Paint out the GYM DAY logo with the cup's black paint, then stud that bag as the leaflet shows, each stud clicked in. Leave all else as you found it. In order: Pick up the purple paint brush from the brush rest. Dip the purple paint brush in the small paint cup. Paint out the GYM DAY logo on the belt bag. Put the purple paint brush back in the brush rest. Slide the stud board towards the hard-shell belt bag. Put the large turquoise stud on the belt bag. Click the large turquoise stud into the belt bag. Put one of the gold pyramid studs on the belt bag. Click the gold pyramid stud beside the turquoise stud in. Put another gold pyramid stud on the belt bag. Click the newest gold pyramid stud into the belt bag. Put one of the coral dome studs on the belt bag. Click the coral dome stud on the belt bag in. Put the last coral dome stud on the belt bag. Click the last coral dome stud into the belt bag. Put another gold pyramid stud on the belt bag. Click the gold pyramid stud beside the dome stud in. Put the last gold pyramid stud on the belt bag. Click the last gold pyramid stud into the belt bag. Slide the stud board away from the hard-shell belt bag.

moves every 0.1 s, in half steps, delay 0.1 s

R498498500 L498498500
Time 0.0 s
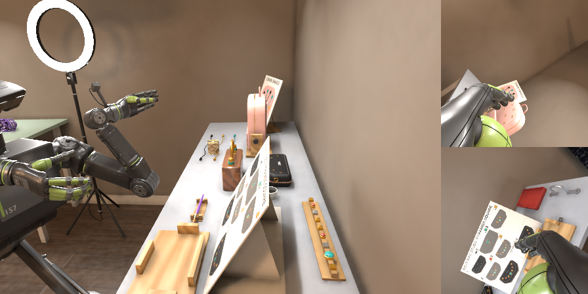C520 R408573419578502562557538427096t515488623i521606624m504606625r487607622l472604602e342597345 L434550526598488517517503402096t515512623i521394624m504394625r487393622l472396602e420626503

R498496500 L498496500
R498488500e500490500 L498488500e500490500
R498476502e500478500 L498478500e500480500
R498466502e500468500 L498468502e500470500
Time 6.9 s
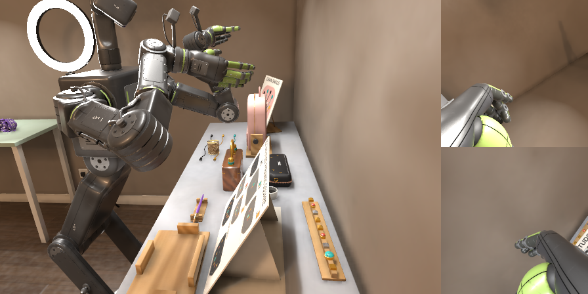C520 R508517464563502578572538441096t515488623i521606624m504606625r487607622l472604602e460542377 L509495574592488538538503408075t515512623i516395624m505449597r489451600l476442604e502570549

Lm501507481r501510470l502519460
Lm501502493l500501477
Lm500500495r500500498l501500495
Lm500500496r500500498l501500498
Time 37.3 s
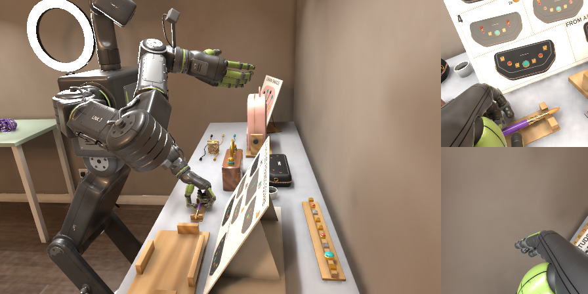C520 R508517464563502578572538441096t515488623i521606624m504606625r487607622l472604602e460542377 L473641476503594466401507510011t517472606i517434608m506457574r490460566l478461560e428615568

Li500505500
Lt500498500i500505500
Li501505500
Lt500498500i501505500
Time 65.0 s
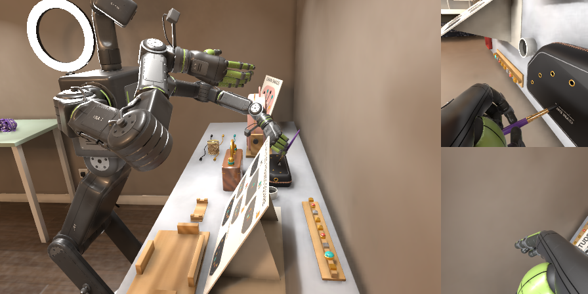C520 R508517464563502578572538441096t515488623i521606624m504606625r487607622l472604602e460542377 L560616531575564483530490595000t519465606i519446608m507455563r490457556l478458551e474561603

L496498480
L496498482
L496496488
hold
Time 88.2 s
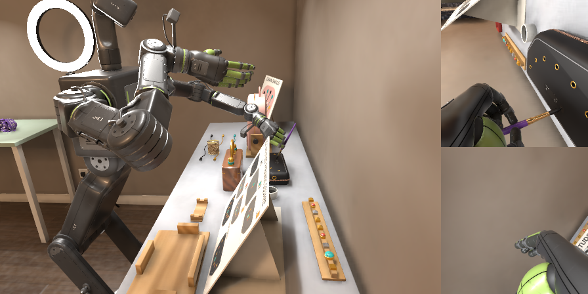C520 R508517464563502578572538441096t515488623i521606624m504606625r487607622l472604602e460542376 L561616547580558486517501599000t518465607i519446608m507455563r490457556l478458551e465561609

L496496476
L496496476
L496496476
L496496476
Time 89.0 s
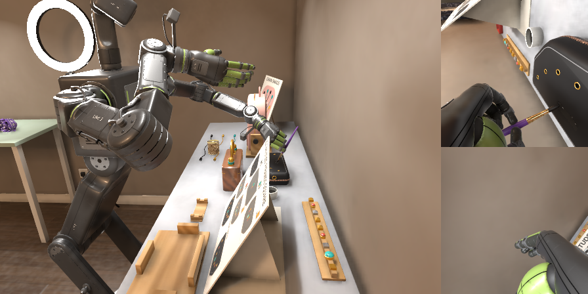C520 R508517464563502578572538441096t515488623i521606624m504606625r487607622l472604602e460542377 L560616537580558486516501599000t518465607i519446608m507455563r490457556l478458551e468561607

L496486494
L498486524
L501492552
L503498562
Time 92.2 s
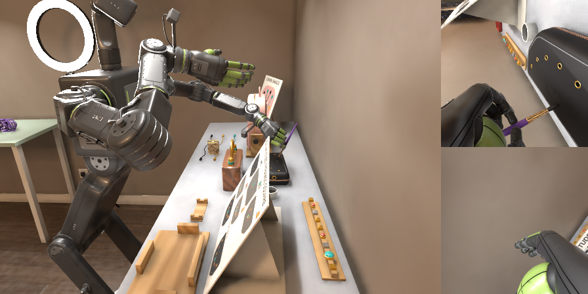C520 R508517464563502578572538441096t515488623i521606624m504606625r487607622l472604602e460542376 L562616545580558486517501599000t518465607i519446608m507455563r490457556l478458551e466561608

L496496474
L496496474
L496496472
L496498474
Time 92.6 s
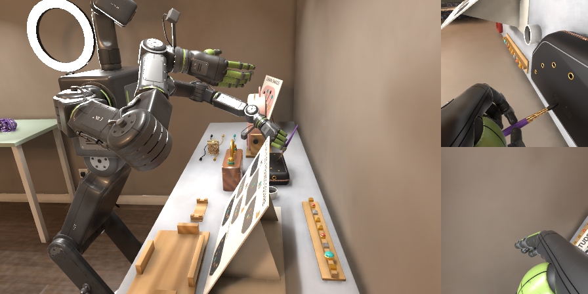C520 R508517464563502578572538441096t515488623i521606624m504606625r487607622l472604602e460542377 L561616540580558486516501599000t519465607i519446608m507455563r490457556l478458551e468561607

L496494474
L496490482
L498484496
L498488522t499491496
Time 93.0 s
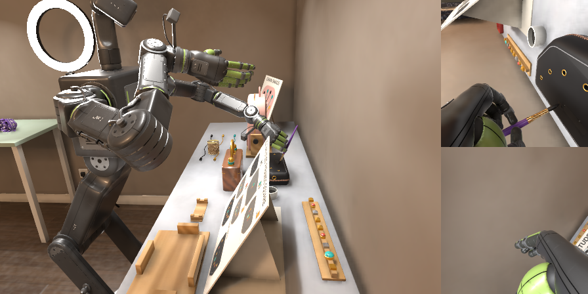C520 R508517464563502578571538441096t515488623i521606624m504606625r487607622l472604602e460542377 L561615536580558486516501599000t519465607i519446608m507455563r490457556l478458551e469560607

L501492546
L501498556
L501502552
L500508526
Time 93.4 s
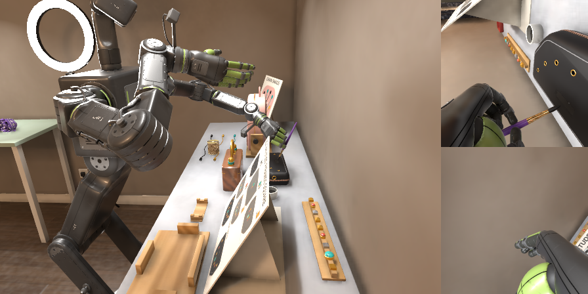C520 R508517464563502578572538441096t515488623i521606624m504606625r487607622l472604602e460542377 L561614545580558486516501599000t518465607i519446608m507455563r490457556l478458551e465560609

L500510498e502502498
L498504480e508500496
L496498476e508500496
L496496474e506500496
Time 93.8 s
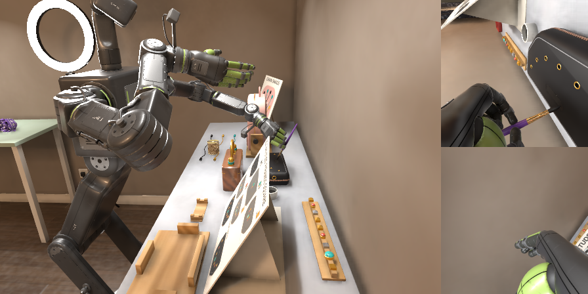C520 R508517464563502578572538441096t515488623i521606624m504606625r487607622l472604602e460542376 L561616545580558486517501599000t517465607i519446608m507455563r490457556l478458551e466561608

L496496474e510500494
L496498472e510500494
L496496474e510502494
L496496474e512498494
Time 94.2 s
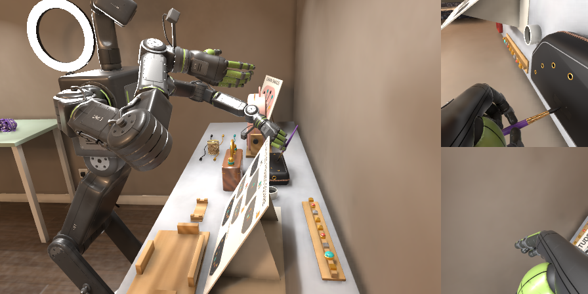C520 R508517464563502578572538441096t515488623i521606624m504606625r487607622l472604602e460542377 L561616540580558486516501599000t517465607i519446609m507455563r490457556l478458551e468561607

L496494474
L496490482
L498486496
L504486524
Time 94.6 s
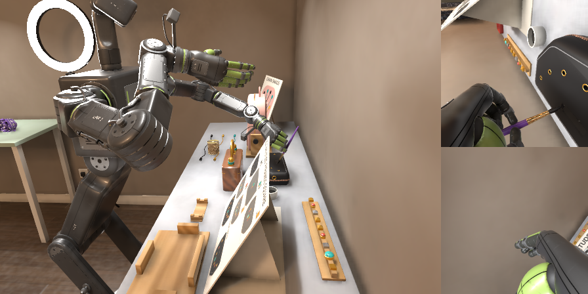C520 R508517464563502578572538441096t515488623i521606624m504606625r487607622l472604602e460542377 L560615536580558486516501599000t517465607i519446609m507455563r490457556l478458551e469559607

L511492550
L511500562
L505504556
L500508530
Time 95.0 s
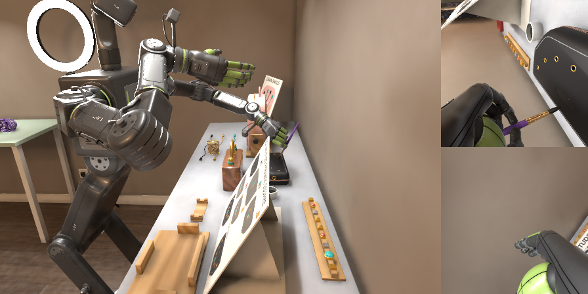C520 R508517464563502578572538441096t515488623i521606624m504606625r487607622l472604602e460542377 L563614546580558486516501599000t517465607i519446608m507455563r490457556l478458551e466561609

L498508500
L498504478
L496498472
L496496472
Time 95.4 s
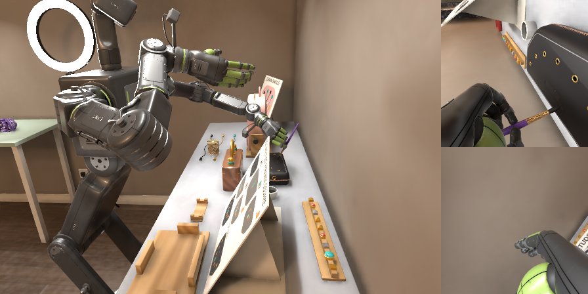C520 R508517464563502578572538441096t515488623i521606624m504606625r487607622l472604602e460542376 L563616546580558486517501599000t517465607i519446609m507455563r490457556l478458551e467562608

L496496472e510494496
L496496470e514494494
L496496470t502491496
L494498470
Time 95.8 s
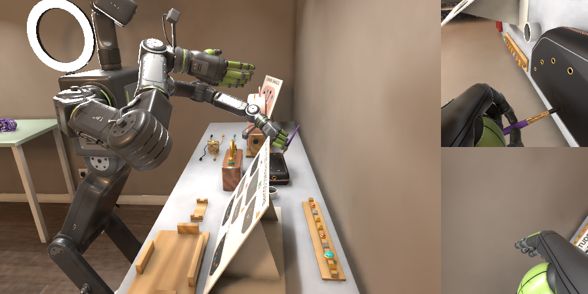C520 R508517464563502578572538441096t515488623i521606624m504606625r487607622l472604602e460542377 L562616540580558486516501599000t517465607i519446609m507455563r490457556l478458551e469561607

L494496472
L496490480
L498486494
L500486524
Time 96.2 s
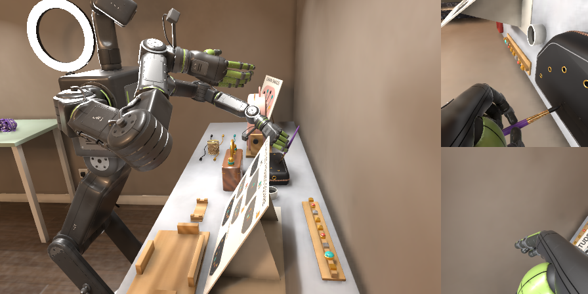C520 R508517464563502578571538441096t515488623i521606624m504606625r487607622l472604602e460542377 L562615535580558486516501599000t518465607i519446608m507455563r490457556l478458551e470560606

L501492552
L503498562
L503504558
L500508530
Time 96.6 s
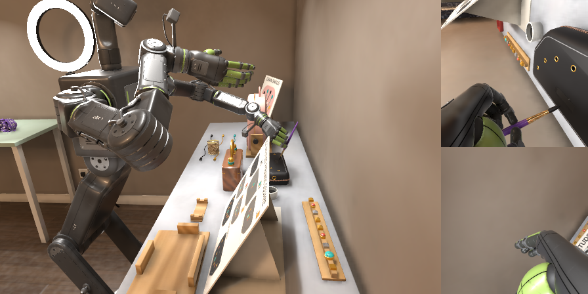C520 R508517464563502578572538441096t515488623i521606624m504606625r487607622l472604602e460542377 L563614546580558486516501599000t518465607i519446608m507455563r490457556l478458551e466561609

L498508498
L498504478
L496500472e508498496
L496498472e510496496
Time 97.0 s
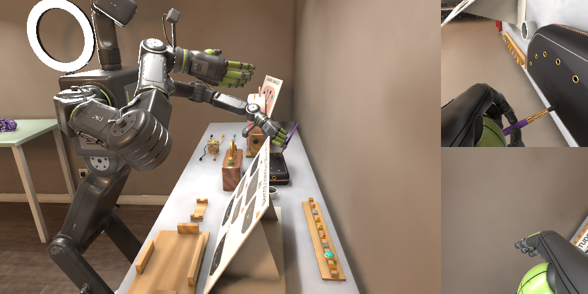C520 R508517464563502578572538441096t515488623i521606624m504606625r487607622l472604602e460542376 L563616546580558486517501599000t518465607i519446608m507455563r490457556l478458551e467561608

L496496472e508498496
L494496470e510500494
L496496472e512496494
L496496470
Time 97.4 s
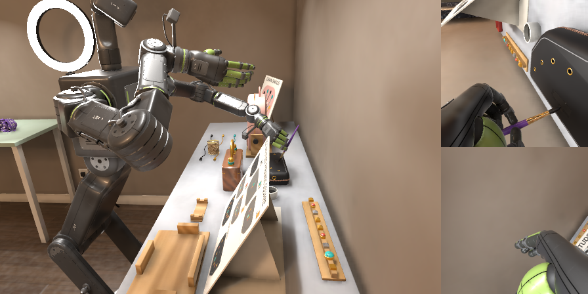C520 R508517464563502578572538441096t515488623i521606624m504606625r487607622l472604602e460542377 L562616540580558486516501599000t518465607i519446609m507455563r490457556l478458551e469561607

L496496470
L496490480
L498484494
L498486524
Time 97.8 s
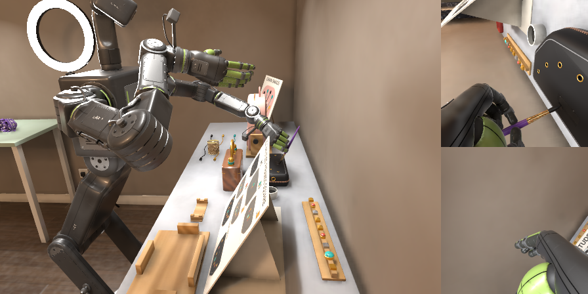C520 R508517464563502578572538441096t515488623i521606624m504606625r487607622l472604602e460542377 L562615535580558486517501599000t518465607i519446608m507455563r490457556l478458551e470560606

L501492552
L503500564
L503504558
L500508528
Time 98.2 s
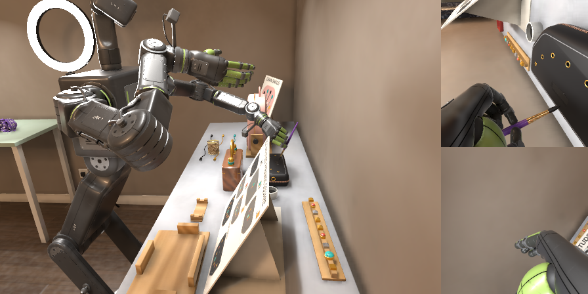C520 R508517464563502578572538441096t515488623i521606624m504606625r487607622l472604602e460542377 L563614546580558486516501599000t518465607i519446608m507455563r490457556l478458551e466560609

L500508500
L498504492
hold
hold
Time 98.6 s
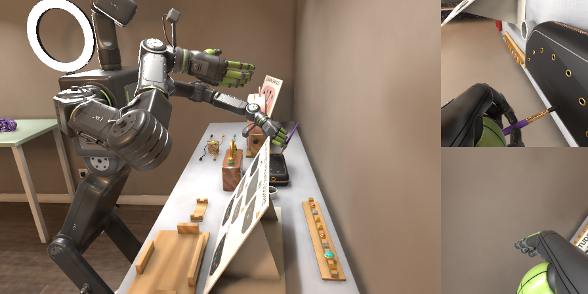C520 R508517464563502578572538441096t515488623i521606624m504606625r487607622l472604602e460542376 L563616548580558486517501599000t518465607i519446608m507455563r490457556l478458551e466561608

L498498498
L498498496
L498498486
L496496476
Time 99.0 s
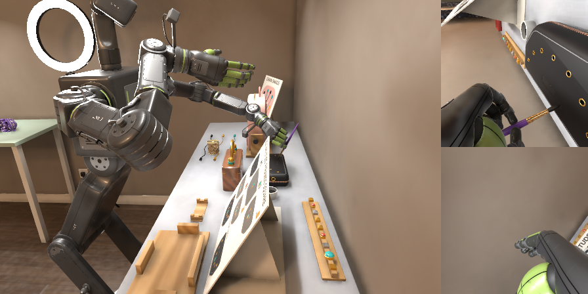C520 R508517464563502578572538441096t515488623i521606624m504606625r487607622l472604602e460542377 L563616548580559486516501599000t518465607i519446608m507455563r490457556l478458551e466561608

L496496470
L496496470
L496496470
L496496472e514494494
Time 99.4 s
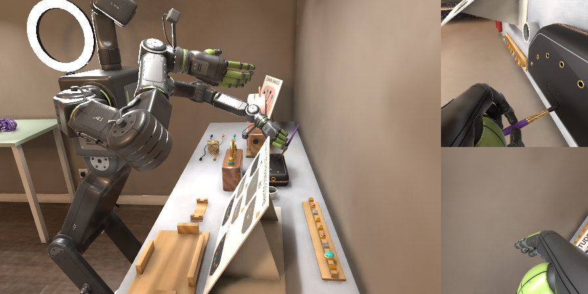C520 R508517464563502578572538441096t515488623i521606624m504606625r487607622l472604602e460542377 L562616541580558486516501599000t518465607i519446608m507455563r490457556l478458551e468562607

L496496470
L496496472
L496492480
L498484494
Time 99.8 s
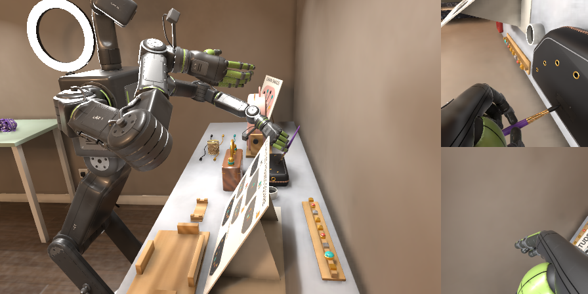C520 R508517464563502578571538441096t515488623i521606624m504606625r487607622l472604602e460542377 L562616536580558486517501599000t518465607i519446608m507455563r490457556l478458551e470560606

L498486524
L501492552
L503500564
L503504558
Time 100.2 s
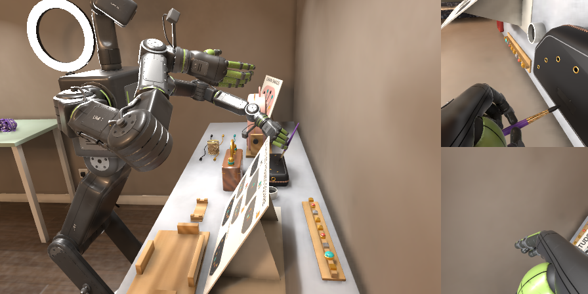C520 R508517464563502578572538441096t515488623i521606624m504606625r487607622l472604602e460542377 L562614543580558486516501599000t518465607i519446608m507455563r490457556l478458551e467560608

L500506528
L498508498
L498504480
L496500472
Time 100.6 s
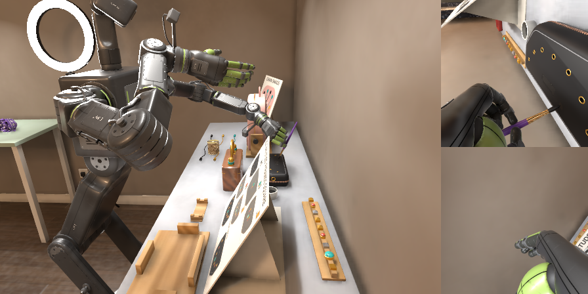C520 R508517464563502578572538441096t515488623i521606624m504606625r487607622l472604602e460542376 L563616548580558486517501599000t518465607i519446608m507455563r490457556l478458551e466561608

L496496470e510494496
L496496472
L496496472
L494498470
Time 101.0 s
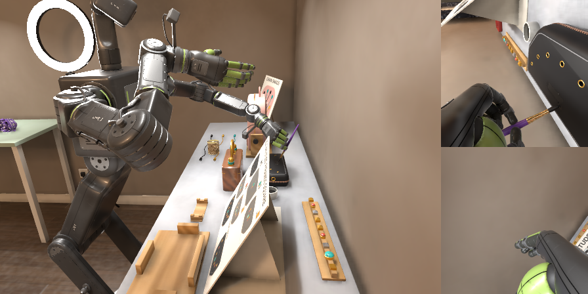C520 R508517464563502578572538441096t515488623i521606624m504606625r487607622l472604602e460542377 L562616542580558486516501599000t518465607i519446608m507455563r490457556l478458551e468561607

L494498470
L496496472
L498496482
hold
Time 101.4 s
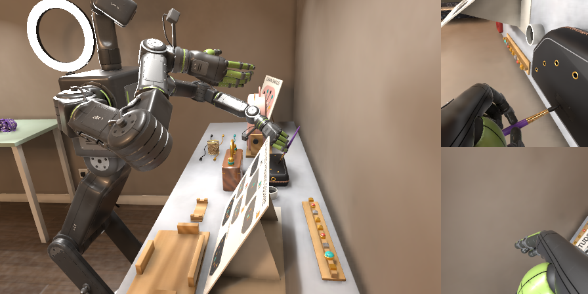C520 R508517464563502578572538441096t515488623i521606624m504606625r487607622l472604602e460542377 L562616536580558486516501599000t518465607i519446608m507455563r490457556l478458551e470561606

hold
hold
L496480498t501492497i502510492
L494464494500502500500
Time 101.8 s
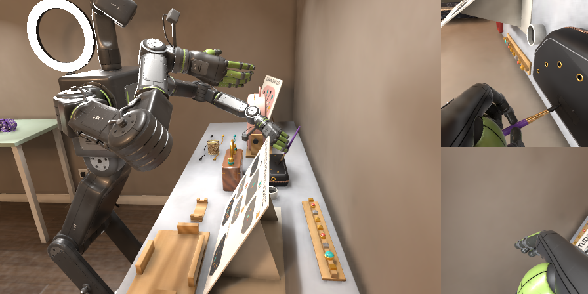C520 R508517464563502578572538441096t515488623i521606624m504606625r487607622l472604602e460542377 L562615536580558486517501599000t518465607i519446608m507455563r490457556l478458551e470560606

L490466484500510500500t500493497i501509493
L486480470500518502500
L477490454502528504500i498508494e516506488
L473496442502536504500t502493497e526510480
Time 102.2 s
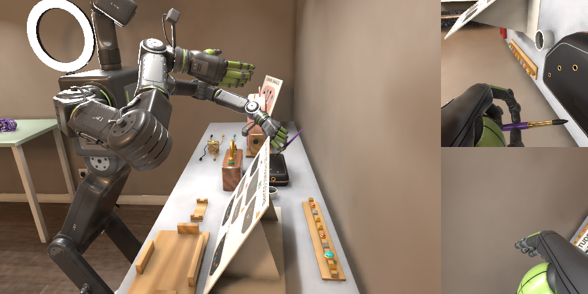C520 R508517464563502578572538441096t515488623i521606624m504606625r487607622l472604602e460542377 L559610531578559478526501597000t516465607i525448607m507455563r490457556l478458551e472559605

L471498436502540504500t503493497e530516474
L469498436500540504500e534516470
L469496436500540504500
L469496434502540504500
